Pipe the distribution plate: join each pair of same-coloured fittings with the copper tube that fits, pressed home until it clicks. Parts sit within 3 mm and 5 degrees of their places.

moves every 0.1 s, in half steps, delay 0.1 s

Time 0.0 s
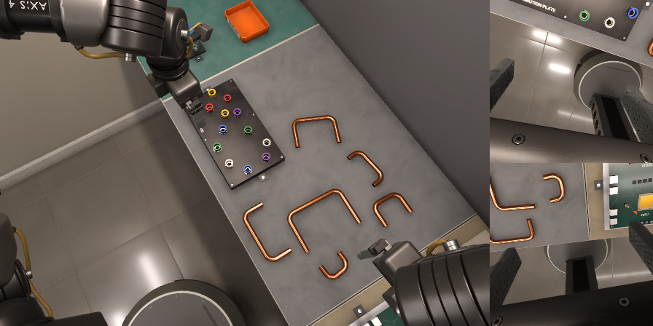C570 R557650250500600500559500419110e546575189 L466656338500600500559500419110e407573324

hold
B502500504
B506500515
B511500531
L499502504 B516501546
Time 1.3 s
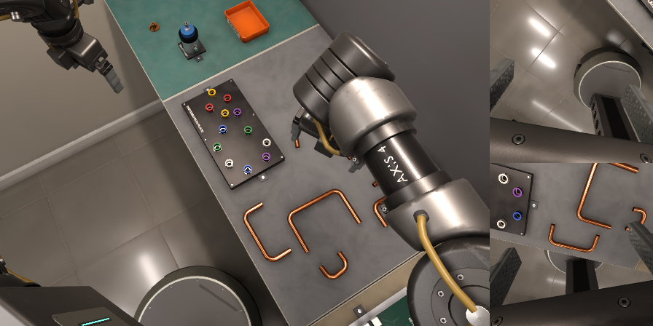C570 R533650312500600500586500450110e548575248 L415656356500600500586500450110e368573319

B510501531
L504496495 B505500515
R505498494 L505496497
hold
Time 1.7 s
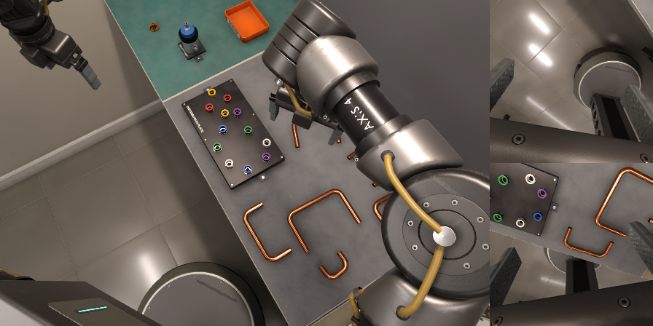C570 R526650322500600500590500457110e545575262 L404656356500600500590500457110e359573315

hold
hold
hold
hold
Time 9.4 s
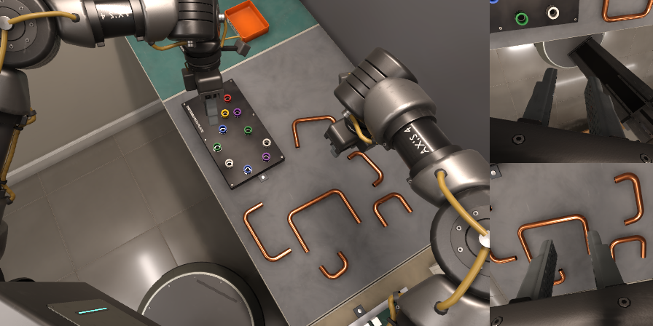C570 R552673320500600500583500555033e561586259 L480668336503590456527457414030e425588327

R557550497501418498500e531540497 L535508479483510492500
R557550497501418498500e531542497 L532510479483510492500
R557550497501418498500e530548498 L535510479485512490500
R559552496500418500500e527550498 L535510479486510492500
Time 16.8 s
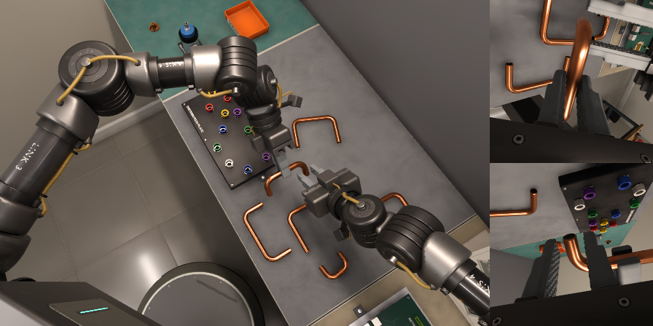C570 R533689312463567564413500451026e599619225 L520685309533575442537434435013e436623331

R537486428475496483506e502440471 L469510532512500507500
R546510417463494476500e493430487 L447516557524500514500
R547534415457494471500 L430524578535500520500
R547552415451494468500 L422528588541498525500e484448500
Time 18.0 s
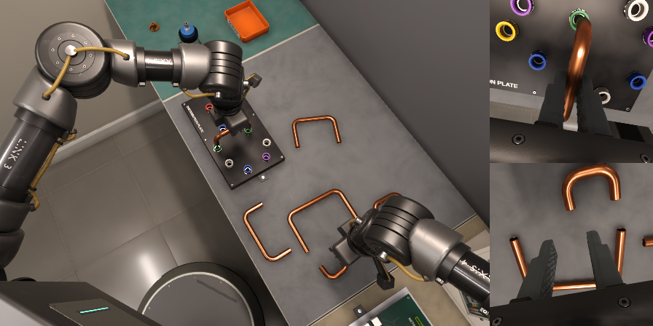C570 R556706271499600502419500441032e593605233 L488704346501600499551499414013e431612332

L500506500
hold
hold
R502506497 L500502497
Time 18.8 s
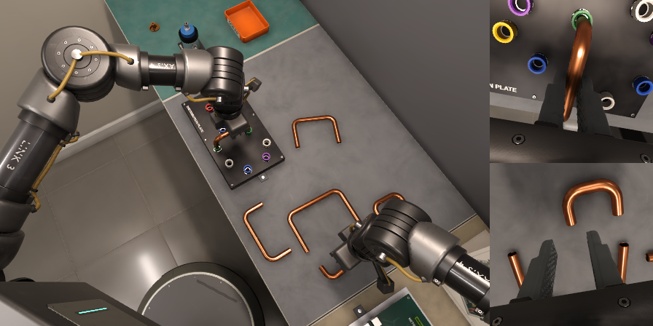C570 R558713268500600500419500441032e595612232 L487707346500600500551500414013e432615332

R504556495 L500508500
R500550497 L500506500
R498542499501502498468 L500504500
R500526500 L500504500
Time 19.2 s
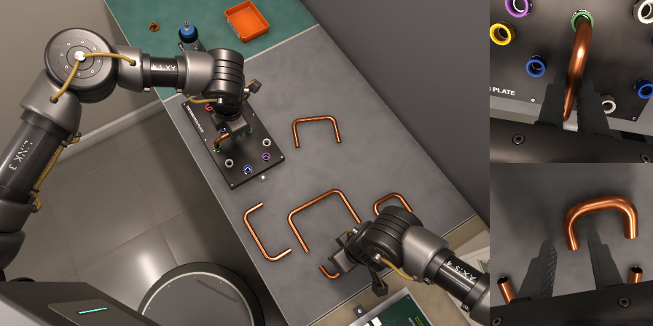C570 R558723267500600500419500442032e596619233 L488709346500600500551500414013e433616332

R500512500500500500500 L500504500
hold
hold
R500500500 L498500499
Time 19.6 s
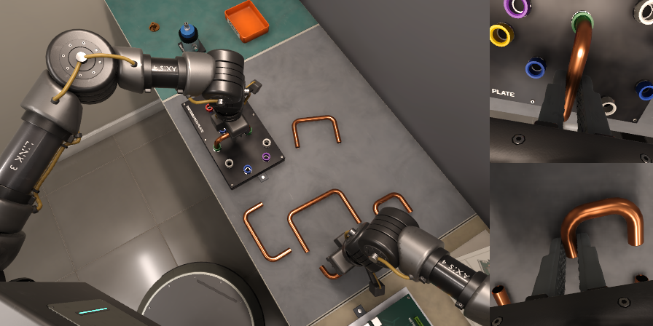C570 R558725267500600500419500442013e596621233 L488709346500600500551500414013e433616332

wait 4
L500506500
L500514500
L500516500
L500516500
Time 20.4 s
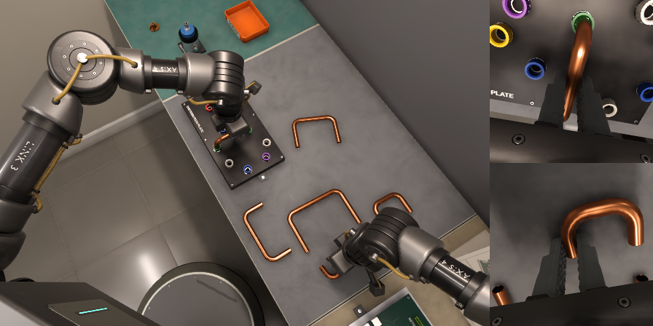C570 R558725267500600500419500442013e596621233 L488711346500600500551500414013e433617332

L500520500
L500524500
hold
hold
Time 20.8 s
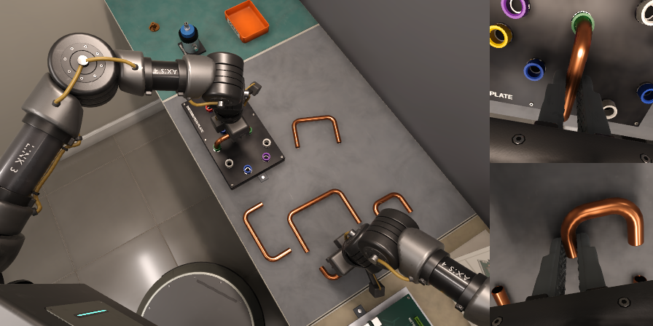C570 R558725267500600500419500442013e596621233 L488711346500600501551501414013e433618332

hold
R500484503 L498510499
R499464504502504501500 L498500499
R486448514507526503500 L498496499
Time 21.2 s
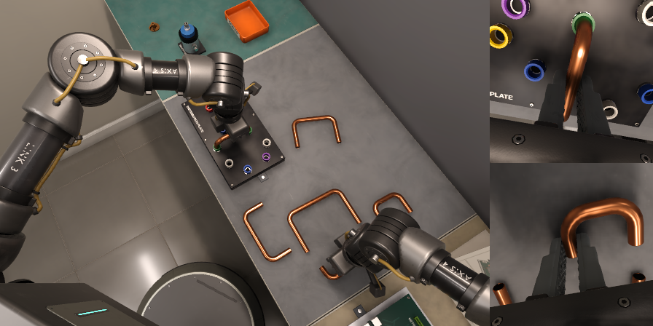C570 R558723267500600500419500442013e596621233 L488711346500600501551500414013e433618332

R469440526514550508500 L498496499500500500511
R454444538518566512500e498472496
R448456543519572518500e496482502
R445466546519574521500 L500498500
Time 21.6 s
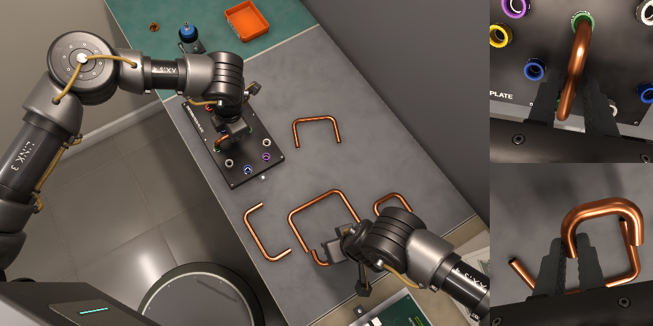C570 R550711274495599514402497482013e596614231 L487711346500600500551500414024e432618332

R448472546517572524500
R448478543514572527500
R448478543515572530500 L500496500
R448478543515572532500e497512510 L500480500
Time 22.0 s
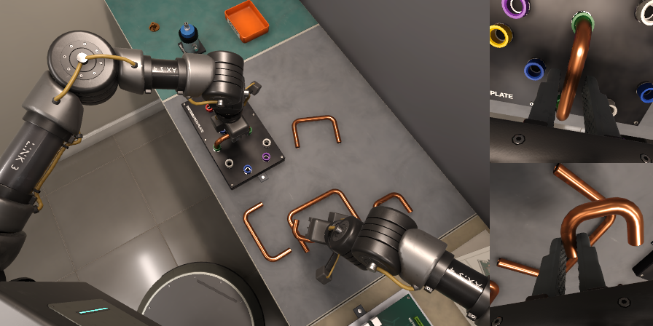C570 R539706284488595530408478532013e595615233 L488710346500600500551500414024e433617332

R449480541514570537500e494508511 L500460497498500496500
R451480543513568538500e494514513 L503440487495496481500e443464516
R451480543510568542500e493520515 L504424475490494461506e390468532
R448478543508566545500e493522518 L503422464488492447500e359486536
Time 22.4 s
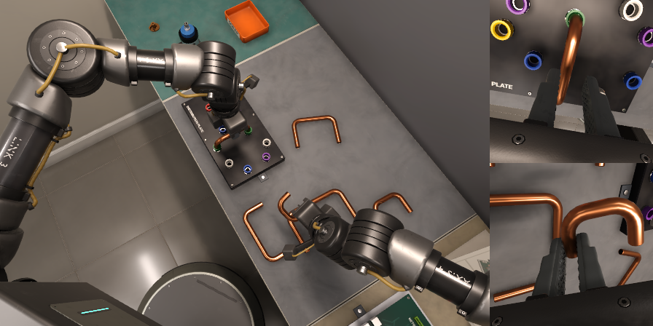C570 R530702292483588544437456564013e594617235 L488701344509600498552494415024e428613334

R445480543508564547500e491526521 L501432454486492440500
R444478545508562550500e488524521 L503440448485492439500
R447478544507558552500e487526523 L504446444483492441500
R447478544504554552500e483528527 L507448437482494442500
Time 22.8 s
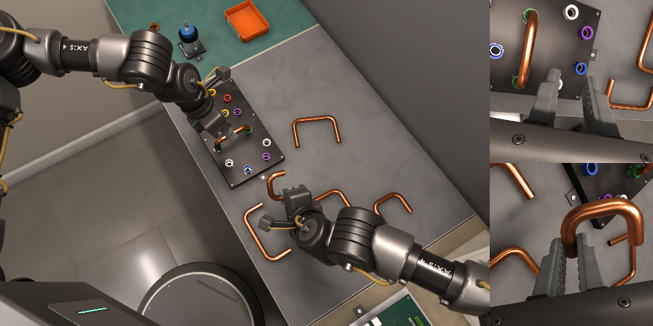C570 R519698301477578558490439579013e592622240 L489687335548587491548465420027e398614340

R447476544506550551500 L511450435482494442500
R450480540503542544500 L521464442484494449500
R457484535501532537500 L530480453487496459500
R470486525502520527500 L532494469490498471500
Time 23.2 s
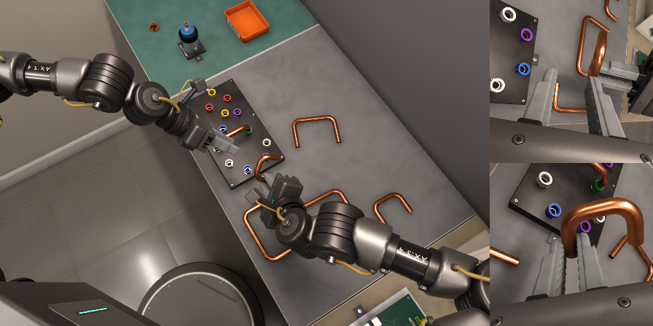C570 R508693310473568568536442573013e588627246 L492679322577562486534441427030e378627339

R483492515500512516500 L527504486495498483500
R492496507502506507500 L515506494
L505502497500500497500
L498500499
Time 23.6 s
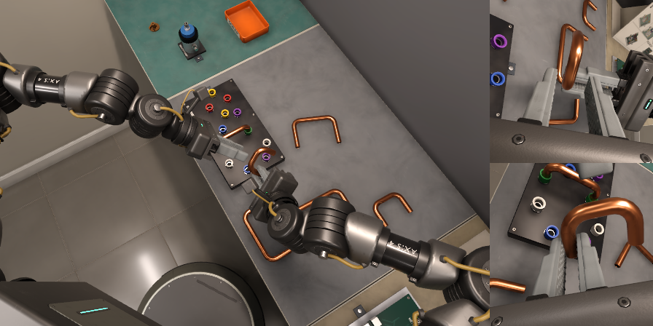C570 R505692313472565571548445569013e585630249 L496679320583553485528436429030e377635339

hold
hold
L515510497
L531518494
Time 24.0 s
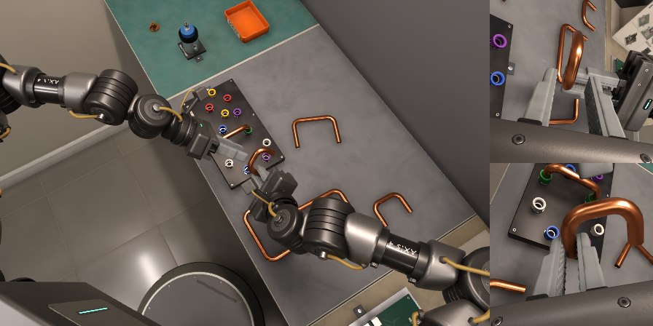C570 R505692313472565571548445568013e585630249 L496679319583553485528435429030e376636338

L535522492500502500500
L528518494
L517512495
L509506495500500500470
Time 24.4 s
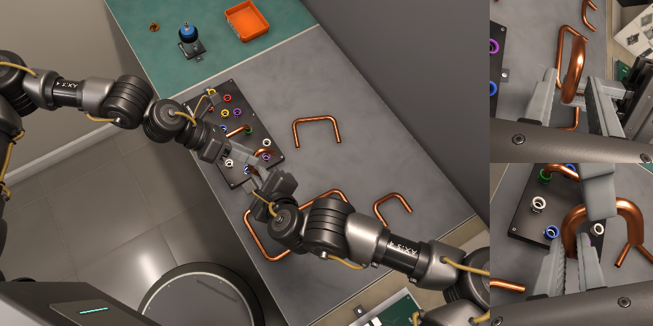C570 R505692313472565571548445569013e585630249 L503683318583553484527435429030e383639339

L504502498
hold
hold
hold
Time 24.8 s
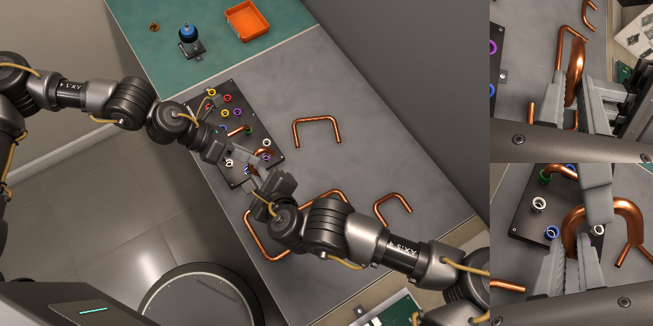C570 R505692313472565571548445568013e585630249 L504684318583553484527435429014e384639339

hold
R500500500500500500513
hold
hold
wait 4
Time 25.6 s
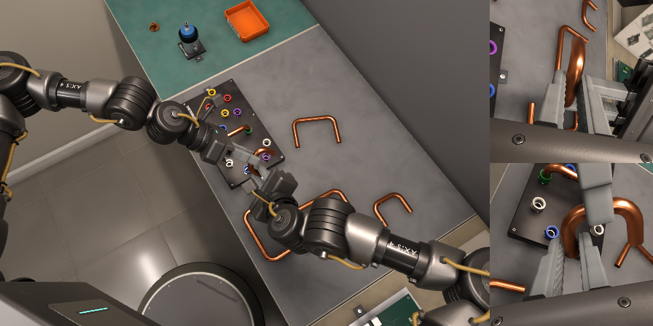C570 R505692313472565571548445568024e585630249 L504684318583553484527435429013e384639339

hold
R500498497
R502494491
R504486485497500500500 L499500502
R508478473492502501500 L494502513502500504500e499486502
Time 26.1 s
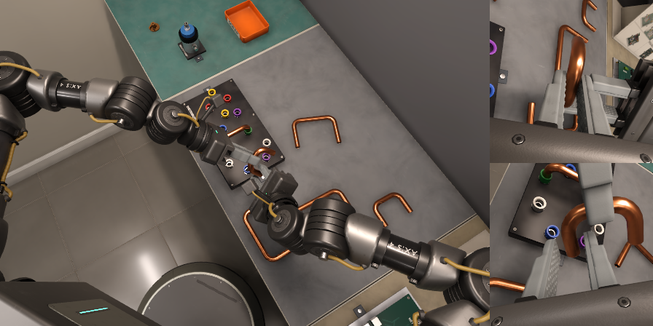C570 R505692312472565571548445569026e586630249 L504684318583553484527435429013e384639339

R511476460483506502506 L486506530504500511500e500474503
R507490449469514503500 L475512557507502523500e506456505
R502508443458522505500 L464518581511504534500e518440507
R497522446453526501500 L457522596512504543500
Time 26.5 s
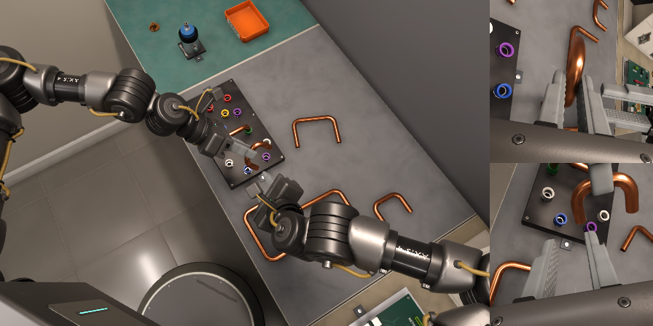C570 R507688304474572564552455572032e584617250 L501685324578560485532440427013e385635340

R496532451452528500500 L454522599514504550500
R495538455451530497500 L454522599516506554500e572420499
R492540458453530495500 L454522596516506554500e585426493
R490538461454530494500 L454522596516506554500e600440487
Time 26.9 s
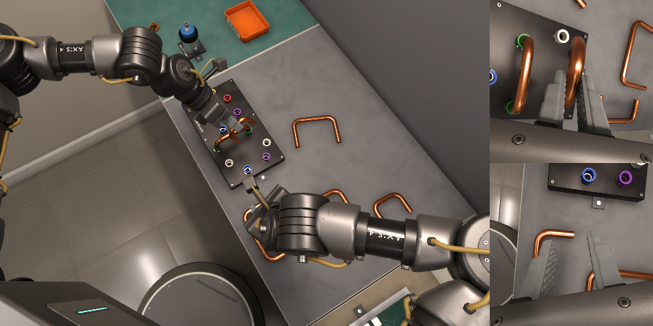C570 R506694294484590541567479571032e572605259 L492690344554583489546460421013e394620340

R489536463459528493500 L452526595514506552500e613452480
R489534466465526493500 L454532593511506550500e621472474
R491532470469522493500 L457538589512506546500e625500469
R493526477477516494500 L470542566510506536500
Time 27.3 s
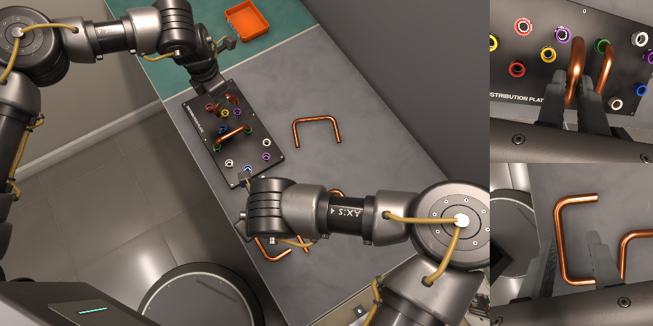C570 R504701286494599515580496560032e561604267 L482696364520598495552485416013e416610337

R493522479482512493500 L479546542507504526500
R494514485488508496500 L488540521506502515500
R495508491493506497500 L494528508
R497504495 L500514500
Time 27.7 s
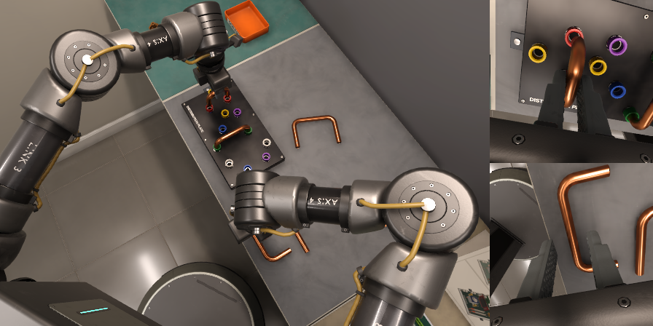C570 R503706282499600502585500552032e555607271 L477704374501600500551499414013e433616332

hold
L501500498
hold
hold
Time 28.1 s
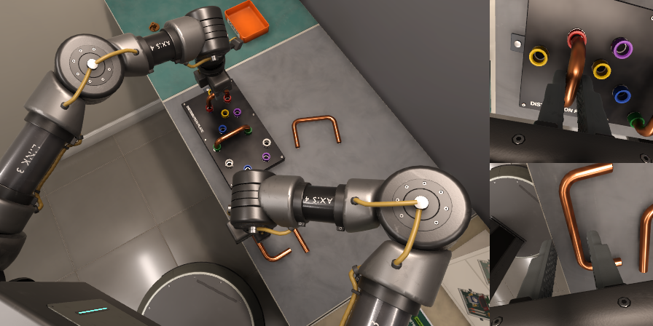C570 R502707282500600500586500551032e554608272 L477706374500600500551500414013e434617332

R498506503 L497504500499500502500
R495516506e491506505 L497508500500500503500
R490534513 L500510500
R489546517 L500508500
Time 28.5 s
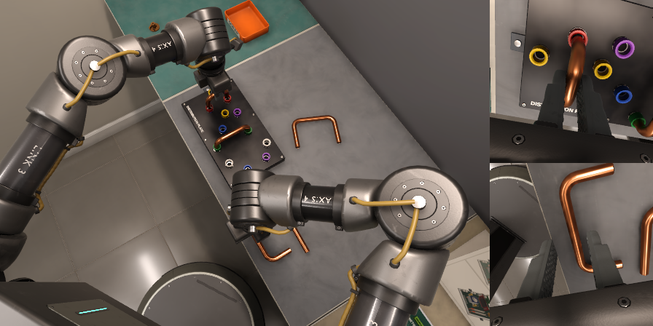C570 R502708282500600500586500551032e554608272 L476707374500600500551500414013e435618331

R492554514 L500506500
R495556506 L500506500
R499552502 L501506498
R500542500500500500468 L501506498
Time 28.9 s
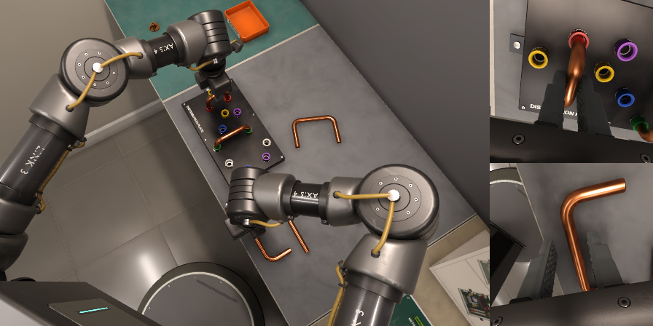C570 R500719285500600500586500551032e551617275 L476708374499600500551501414013e435619331

R501526498 L500506500
R501512498 L498504499
R500504500 L498502499
L500500500
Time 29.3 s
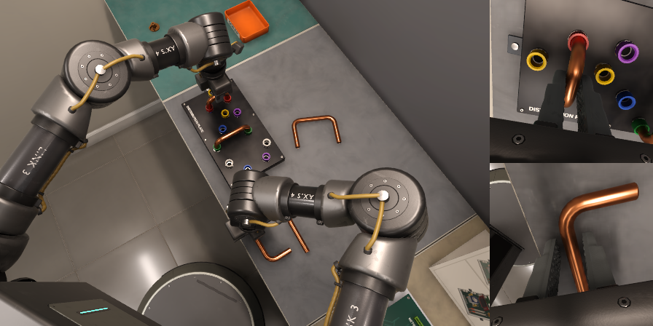C570 R500725285500600500586500551014e550623276 L476710374499600500551501414013e435620331

hold
hold
hold
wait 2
L500506500
